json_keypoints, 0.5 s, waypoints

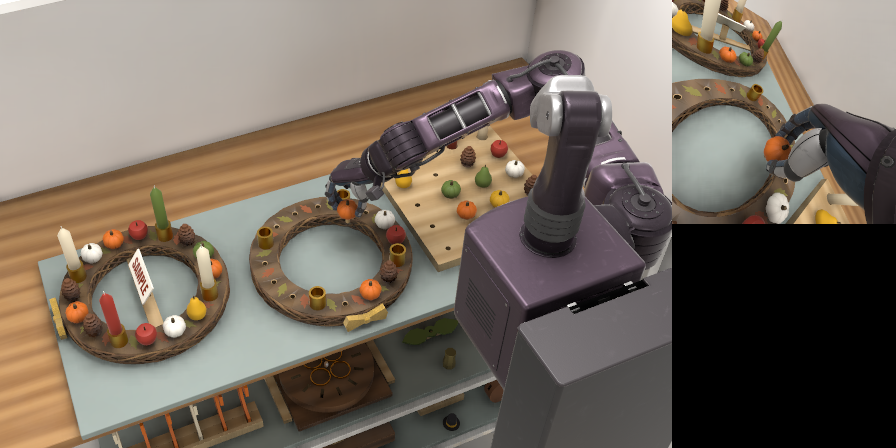R 478 79 993, 0 0 -100, 82 57 0, 30, tips 13 18 105, 20 60 106, 4 60 105, -9 36 47, -18 35 43. Base. Camera -514 516 2074, 64 -27 -72, -40 -92 -1
{"arm": {"points": [478.2, 79.6, 1112.8, 457.6, 65.0, 992.9, 498.2, 93.3, 992.7], "thumb": [13.1, 18.0, 104.5], "index": [20.0, 60.4, 105.6], "middle": [4.5, 59.9, 105.3], "ring": [-8.9, 35.7, 47.2], "little": [-18.3, 35.3, 43.0]}, "base": [0.0, 0.0, 0.000]}

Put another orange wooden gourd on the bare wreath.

{"arm": {"points": [448.2, 200.0, 1110.3, 434.2, 190.1, 990.3, 462.3, 209.7, 990.3], "thumb": [15.9, 43.6, 96.2], "index": [18.0, 46.9, 102.1], "middle": [4.4, 48.4, 100.9], "ring": [-9.1, 35.9, 46.9], "little": [-18.0, 35.4, 43.1]}, "base": [0.0, 0.1, 0.000]}
